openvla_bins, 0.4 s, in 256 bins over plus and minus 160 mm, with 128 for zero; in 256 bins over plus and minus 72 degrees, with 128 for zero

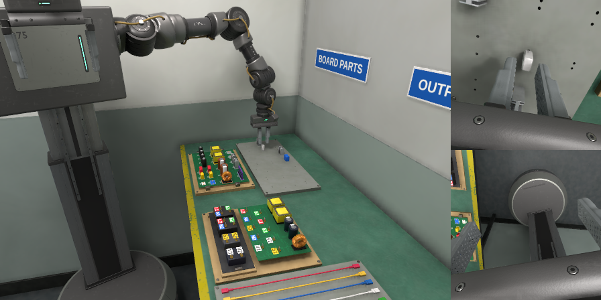R -307 -153 542, 3 91 42, -87 23 -44, 110. L 172 -42 1310, 3 91 41, -98 11 -16, 23. Base. Camera 564, -3 -91 -42

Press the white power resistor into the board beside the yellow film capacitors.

128 128 128 128 128 128 255 128 142 134 129 128 128 53 128 128 128
